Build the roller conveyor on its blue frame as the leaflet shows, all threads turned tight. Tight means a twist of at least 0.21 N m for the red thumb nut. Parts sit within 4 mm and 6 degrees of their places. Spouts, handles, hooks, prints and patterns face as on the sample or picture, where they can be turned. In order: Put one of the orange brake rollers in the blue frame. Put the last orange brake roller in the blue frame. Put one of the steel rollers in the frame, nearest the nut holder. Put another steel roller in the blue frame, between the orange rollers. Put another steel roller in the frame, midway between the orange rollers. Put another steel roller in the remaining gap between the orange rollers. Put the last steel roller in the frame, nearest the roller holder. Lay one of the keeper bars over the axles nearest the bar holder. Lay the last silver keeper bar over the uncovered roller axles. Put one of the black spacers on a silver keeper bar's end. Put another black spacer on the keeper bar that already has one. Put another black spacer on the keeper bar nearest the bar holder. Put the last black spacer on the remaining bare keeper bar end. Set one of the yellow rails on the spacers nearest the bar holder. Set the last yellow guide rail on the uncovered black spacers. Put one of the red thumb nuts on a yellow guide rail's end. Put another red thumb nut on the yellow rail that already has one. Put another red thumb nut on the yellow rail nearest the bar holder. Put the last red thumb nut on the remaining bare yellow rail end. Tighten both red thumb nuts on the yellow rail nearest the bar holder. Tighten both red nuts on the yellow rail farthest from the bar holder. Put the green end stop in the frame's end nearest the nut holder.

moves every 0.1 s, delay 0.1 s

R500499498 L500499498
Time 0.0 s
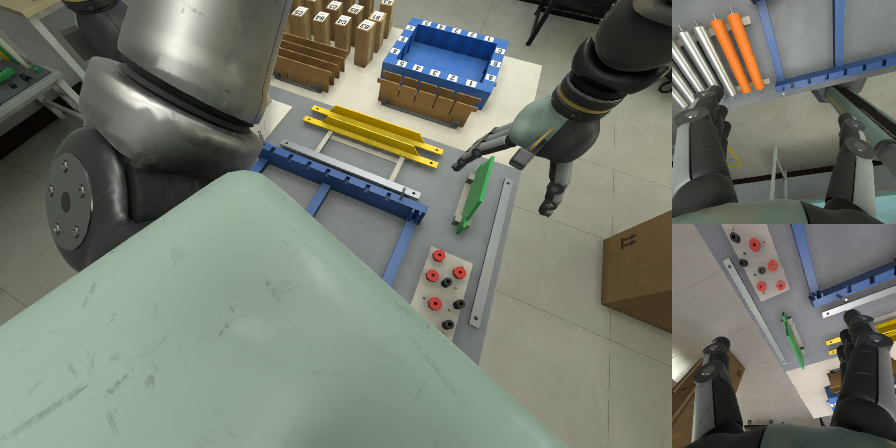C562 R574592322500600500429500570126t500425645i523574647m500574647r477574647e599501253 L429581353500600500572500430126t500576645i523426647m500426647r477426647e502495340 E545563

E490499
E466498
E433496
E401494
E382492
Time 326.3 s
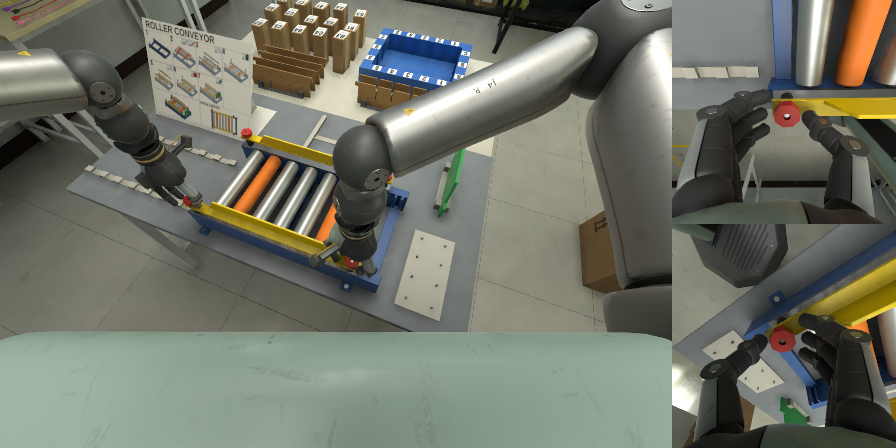C559 R512639312500600500435500576040t500470645i523526647m500528647r477525646e576538329 L409638353500600501590501456040t500531645i523475646m500473647r477475646e377535294 E500560

R501499498500465500500t500501500 L502499500501465500500t500498500
R502500499500452500500r500501500e498493499 L501499499501451500500i500499500r500499500e499503500
R502500499500446500500 L501498498500445500500t500499500
R501499499500442500500 L502498499500442500500
R502499499500443500500e496491498 L502499499500443500500
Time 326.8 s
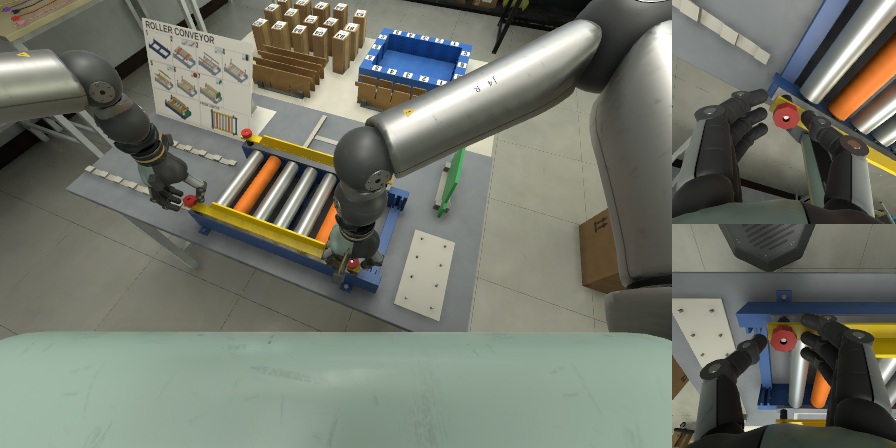C559 R513639311500600500402500520039t500471645i523527647m500527647r477527646e576536328 L409638354500600501597500522039t500529645i523473647m500472647r477473646e376536294 E500560

R502499499500443500500 L501499499501442500500
R501499499500442500500 L500499498501442501500
R501499499500442500500e497491499 L501498498500442500500e502504502
R501500499500443500500 L502499498500442500500
R501500500500442500500 L502499499500442500500
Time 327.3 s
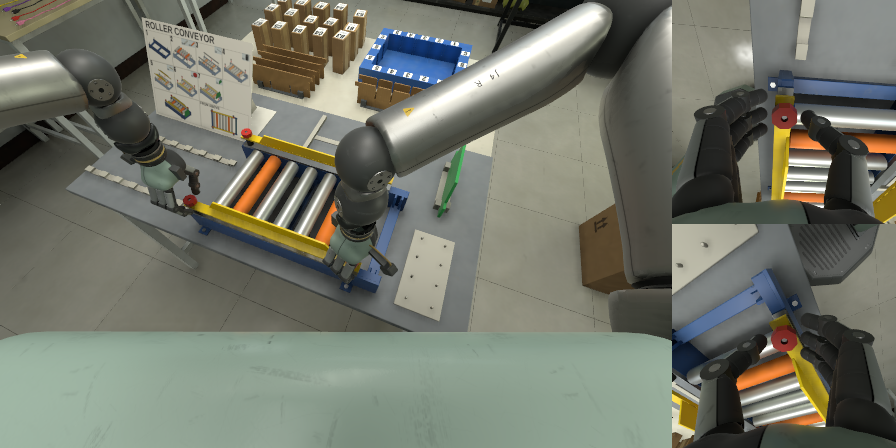C559 R513639312500600500437500422039t500471645i523528647m500527647r477527646e574531328 L409638353500600501525499597039t500529645i523473647m500472647r477473646e375540293 E500560

R501500500500442500500e496491498 L501499499500442500500
R501499500500443500500 L500499499500442501500e501501502
R501499499500442500500 L501499498500441501500e503495503
R501499499500442500500 L502498499501442500500
R501499499500442500500 L502498499501442500500
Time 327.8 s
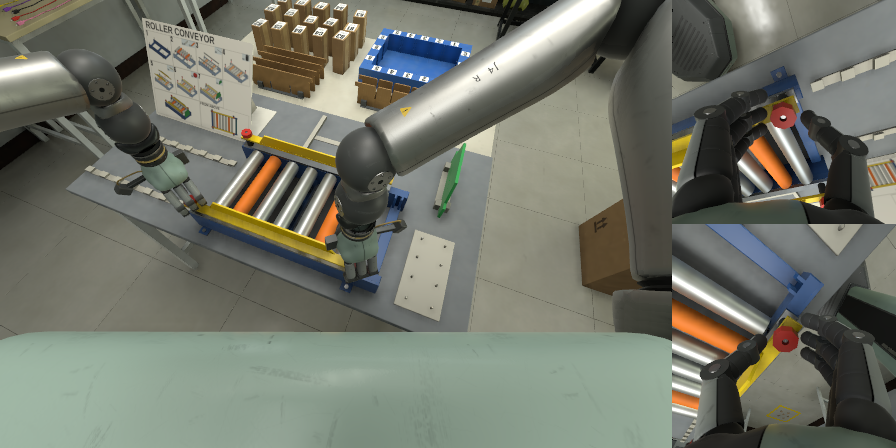C559 R513639312500600500541500409039t500471645i523528647m500527647r477527646e572525326 L409638353500600501424499565039t500529645i523473647m500472647r477473646e375541293 E500560

R500499499500442500500e493490498 L501499498500442500500e501501503
R500500500500442500500 L501499499500442500500e503496504
R500500500500442500500 L502499500500441500500
R501500498500443500500 L502500499500442500500e501504502
R501499499500443500500 L501499499500442500500e502497502
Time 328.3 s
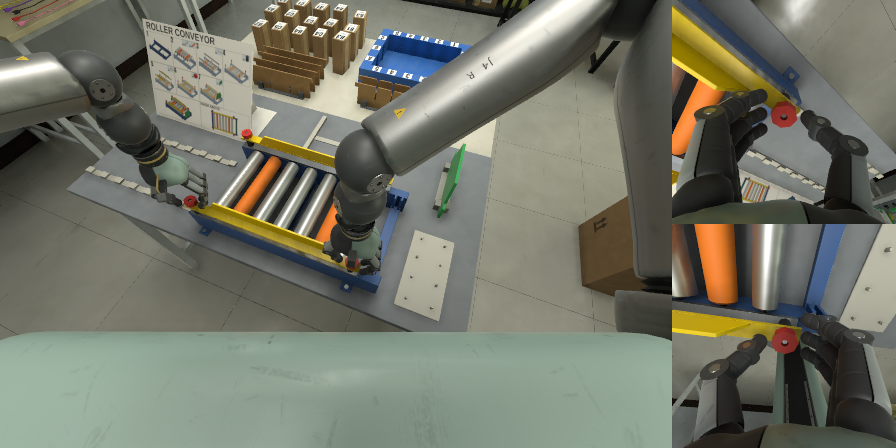C559 R512639312500600500600500495039t500471645i523528647m500527647r477527646e569521325 L410639353500600501408500461039t500529645i523473647m500472647r477473646e375543293 E500560

R500499499500443500500 L501498500501442500500
R501499498500442500500e493490496 L501498499501441501500e502500502
R501499498500442500500t500501500i500499500m500499500 L501499499500442500500i500501500m500502500
R501499499500442500500t500505500i500496500m500495500r500496500 L501499499500442500500t500496500i500504500m500505500r500504500
R501500499499443500500t500506500i500495500m500494500e492490496 L500499499500442500500t500495500i500505500m500506500r500505500
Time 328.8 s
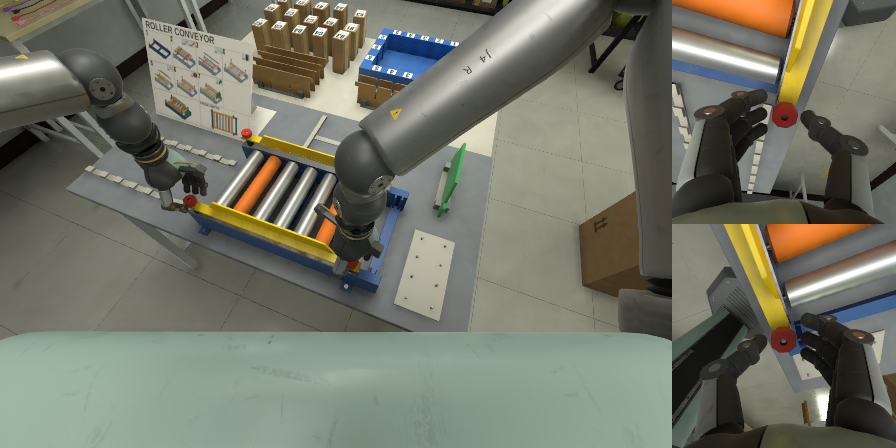C559 R512639312500600500550500586039t500471645i523527647m500527647r477527646e565515323 L410638354500600501493501400038t500529645i523473647m500473647r477473646e375542293 E500560

R501500498499455500500t500506500i500495500m500494500r500496500 L501499500500454500500i500505500m500506500
R501499499500474500500t500506500i500495500m500495500r500496500 L501499499500474500500t500495500i500505500m500505500r500505500
R501499499500502500500t500500499i500495500r500496500 L501499499501502500500t500495500i500504500r500505500
R501499499500531500500t500502499i500499500m500498499r500501500 L502499499501531500500t500496499i500502500m500503499r500501500e501495501
R501500500501549500500t500509497i500498499m500495498r500498499 L501499499500549501500t500489496i500504498m500507497r500503498
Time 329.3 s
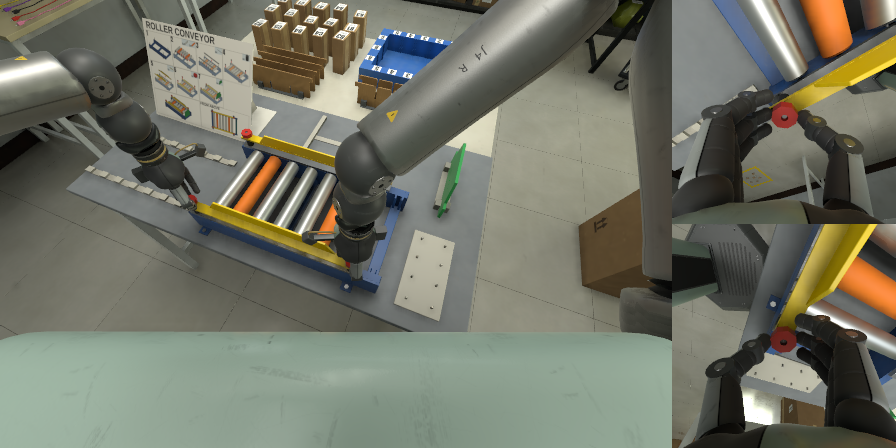C559 R512639312501600500493500600027t500476645i523520647m500521647r477521646e563512322 L410638353500600501551501414027t500524645i523480647m500479647r477480646e374545293 E500560

R501500500501555501500t500516495i500495498m500492497r500495498 L501498499500555501500t500485494i500506497m500510496r500505497
R501499500500558501500t500516494i500494498m500491497r500494498e508510503 L501499499500557500500t500488495i500504498m500509497r500504498e503494502
R501499500500558500500t500515495m500490497 L501498499500558500500t500488496i500504500m500511497r500504500
R502499501501558500500t500513496m500489497r500498500 L500498499500559500500i500502500
R503499501501559500500t500511496i500500501 L501498500499559500500r500501500e503494503
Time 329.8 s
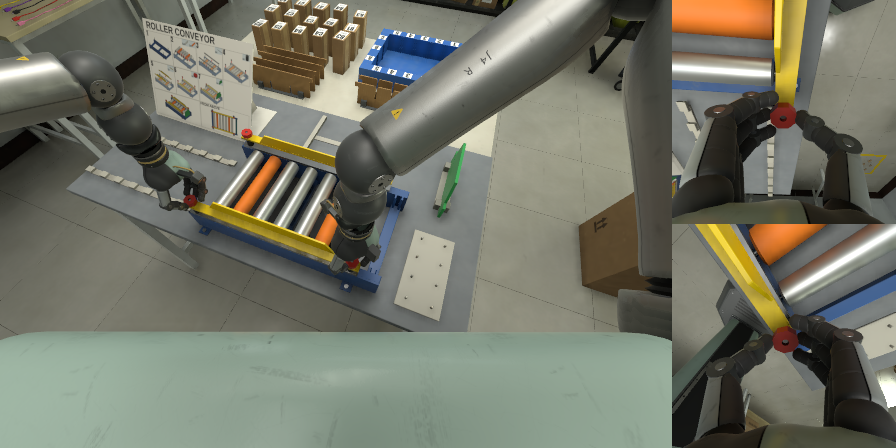C559 R512639312500600500581500559025t500479644i523515645m500522647r477516644e566517324 L410639353500600502454501411025t500521644i523485644m500479647r477485644e375542294 E500560

R503499500500558500500t500509497i500501500m500489497r500501500 L501498500499558500500t500490497
R503499500500559500500t500508497i500502500m500490497r500501500e506509503 L501498499500559500500t500491497r500499500
R503499499500558500500t500507498i500502500m500491498r500502501 L501498499500558500500t500492498i500499501m500510498r500499501
R502499499500558500500 L501498499500558500500t500493498r500499501e504491503
R502499498500558500500e504509502 L501498499500558501500
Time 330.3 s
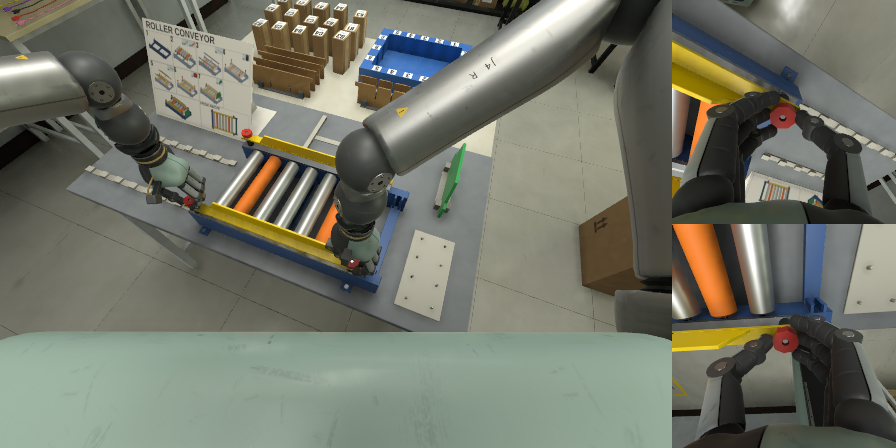C559 R513639312500600500588500453026t500479645i523516645m500522647r477517645e571523326 L409639353500600501400500503025t500521644i523486645m500478647r477485645e375539293 E500560

R502499498501559500500m500490497 L501498499500559501500t500494498i500499500m500508498r500499500
R501500498501559500500 L500499499500559500500t500495498i500498500
R501499498500559500500e504509502 L500499499500559500500t500495499m500507498r500498501e501501502
R501499498500559500500 L500499499500559500500t500496499
R500500498500559500500m500491498 L500499499500559500500m500509497r500499500
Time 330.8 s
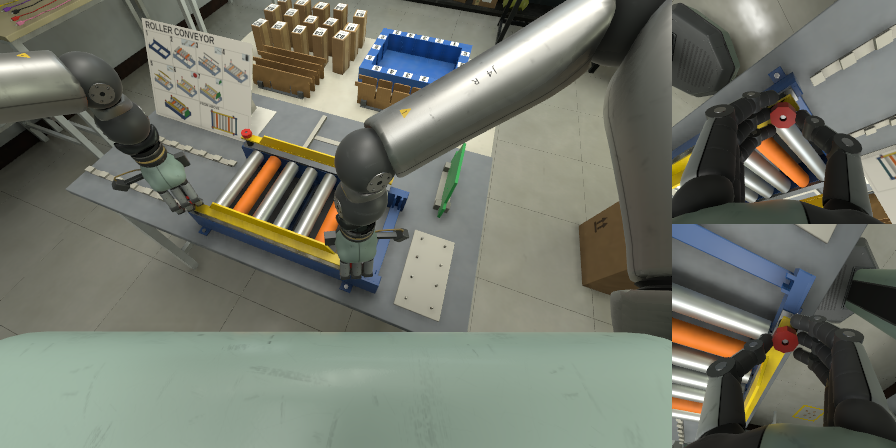C559 R513639312500600500499500400026t500479645i523516645m500522647r477518646e573528327 L409639353500600501457499590025t500522645i523484645m500478647r477484645e376536294 E500560

R500499498500558501500e504509501 L500499499500558500500m500508498e501503502
R500499498501558501500 L501499499500557501500
R499499498500559500500t500507498 L500499499500559500500
R499499499500558500500e502509501 L500499499500559500500t500494498e502501503
R499500499500558500500 L501499499500558500500
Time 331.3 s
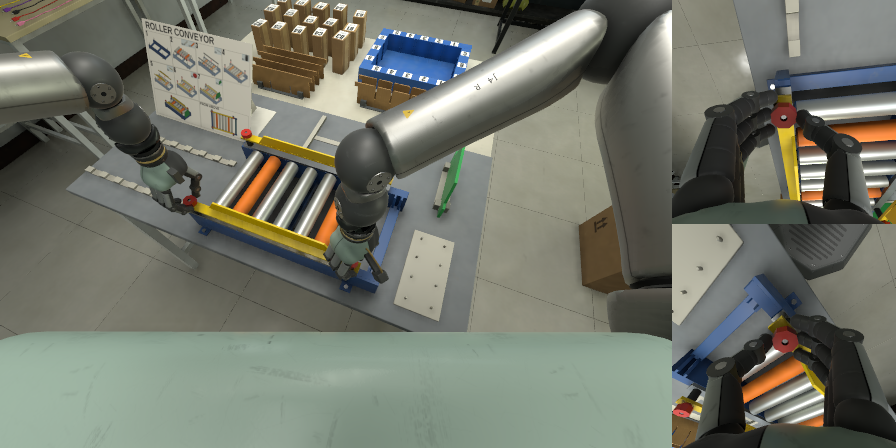C559 R513639311500600500410500457026t500478645i523516645m500522647r477518646e575534328 L409639353500600501561499579025t500522645i523484645m500479647r477483645e376536294 E500560

R499499499501558500500 L501499499500557500500t500493498
R499499500501559500500m500492498e502508501 L501499499500559500500e502500503
R499500500500558501500t500507498m500493498 L501499499500558500500t500494498
R499499500500545501500t500503499m500497499 L500499499500545500500t500497499m500503499
R500499500500528500500t500500499m500501500 L500499499500528500500t500501500m500499500
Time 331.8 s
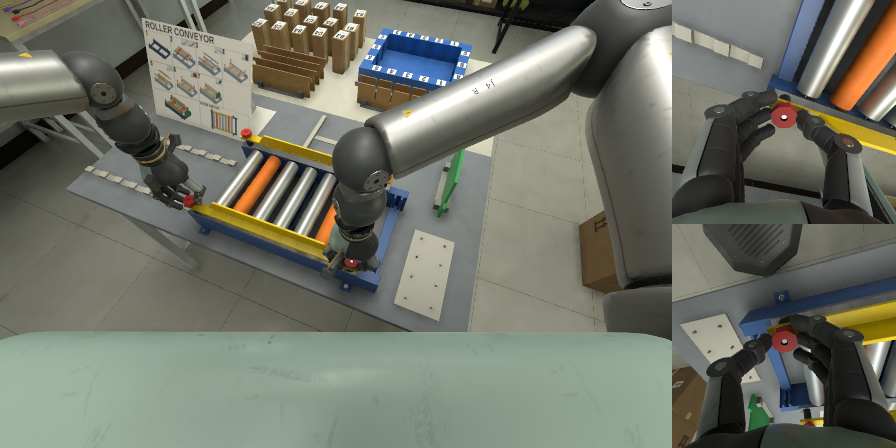C559 R512639311500600500420500560026t500478645i523516645m500521647r477518646e576538329 L409639354500600501598500481025t500522645i523484645m500479647r477483645e376535295 E500560

R500500500500513500500t500499500i500501500r500501500e500499500 L500499499500513500500i500499500r500499500
Rm500501500 Lt500501500m500499500
Rt500499500i500502500m500501500r500502500 Li500498500m500499500r500498500
Rt500499500i500503500m500502500r500503500 Lt500502500i500497500m500498500r500497500
Rt500495500i500507501m500506500r500506501 Lt500505500i500493501m500494500r500493501
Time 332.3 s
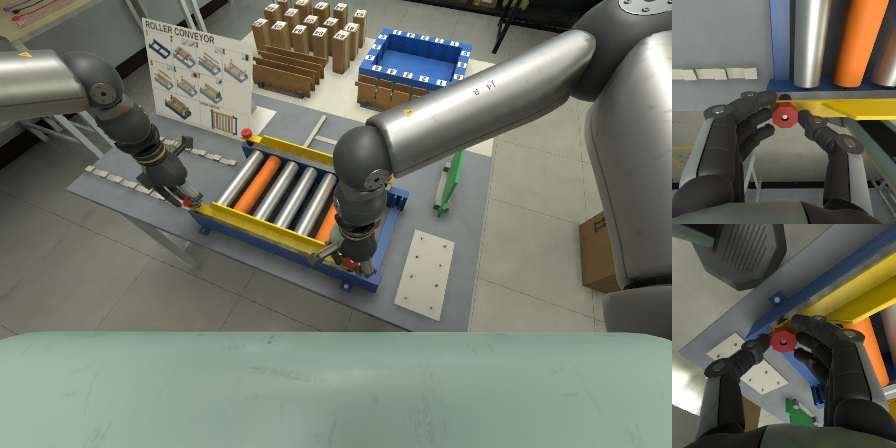C559 R512639311500600500439500579030t500475645i523517645m500523647r477519646e577539329 L409639354500600501590500456029t500525645i523483645m500478647r477482645e377534295 E500560

Rt500494500i500508501r500507501 Lt500506500i500492501r500493501
R501499499m500503499 Lt500504500i500493501r500494501
Rt500499499i500504500r500504500 Lt500501499m500499499
R501499499501494500500i500503500 L501498499500494500500r500498500
R501499499501475500500t500501500i500502501 L501498499500475500500t500499500
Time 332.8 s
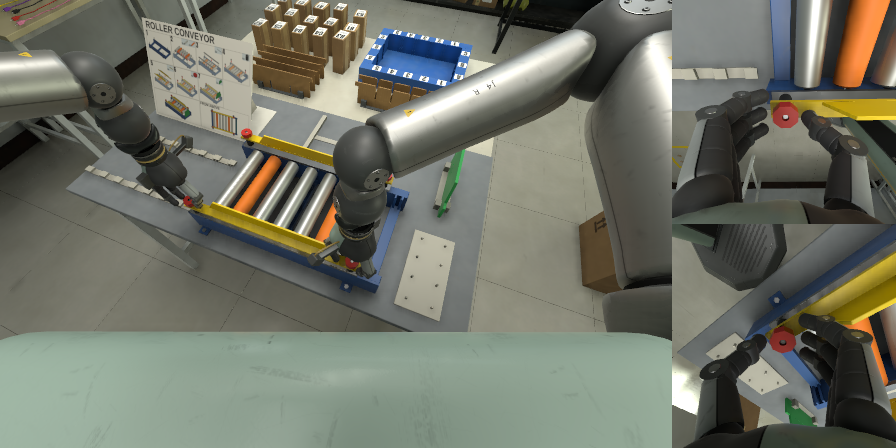C559 R512639311500600500439500579040t500470645i523526646m500528647r477526646e577539329 L409639354500600501590500456040t500530645i523474646m500472647r477474647e377534294 E500560

R502499499500457500500 L501499499500457501500i500499500r500499500
R502499499500448500500e500493499 L501499499500448501500
R502500499500443500500 L501499499500443500500
R502499499500441500500e496490498 L501499498501442500500
R502499500500442500500 L500498498501443500500
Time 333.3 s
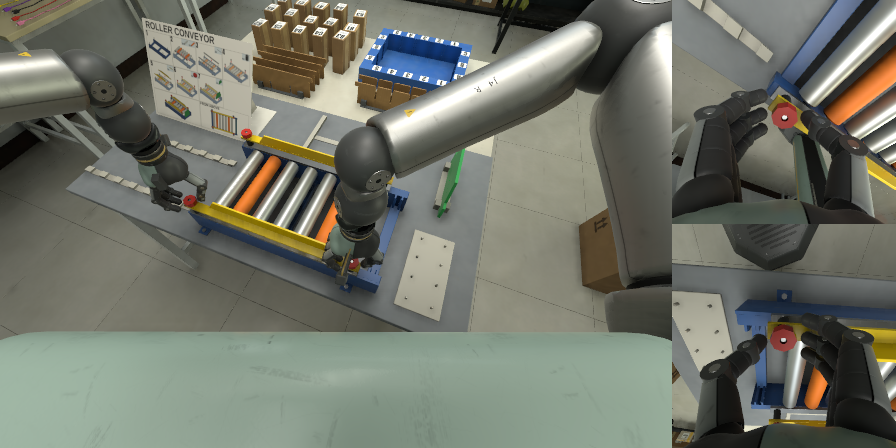C559 R513639311500600500401500513039t500471645i523528647m500528647r477527646e576536328 L409638354500600501594500533038t500529645i523473647m500473647r477473646e376538294 E500560

R501499500500442500500 L500498498500442500500
R502500499500443500500e495491498 L501499499500442500500
R502500500500441500500 L502499499500441501500
R501499500500442500500 L502499499500442501500e501503502
R501499499500442500500 L501499498501441500500
